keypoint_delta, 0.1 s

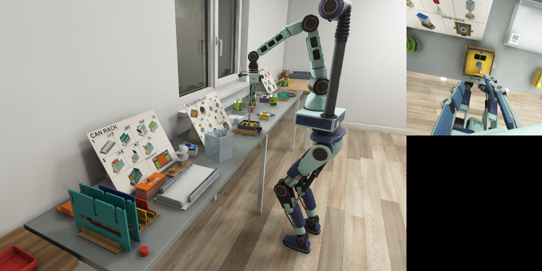R 315 396 1675, 1 100 -1, 4 1 100, 52. Base. Camera 620, -1 35 94, 100 2 0

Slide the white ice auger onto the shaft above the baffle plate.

R482504495518500504477500500 B500500500
